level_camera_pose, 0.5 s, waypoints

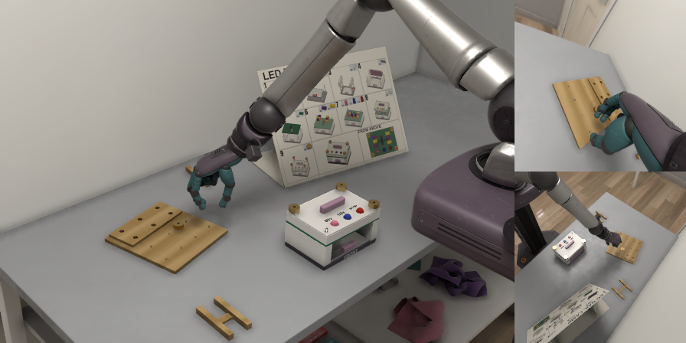R -71 801 1277, 0 100 0, -100 0 0, 28, tips 15 25 124, 24 68 125, 6 68 126, -10 40 66, -21 39 60. Base. Camera 891, 2 49 87, 100 -3 0
R482700569500600500400500500028t500500500i500500500m500500500r500500500l500500500 B500500500

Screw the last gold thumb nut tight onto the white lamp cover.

R464710572500600500422500437028t500500501
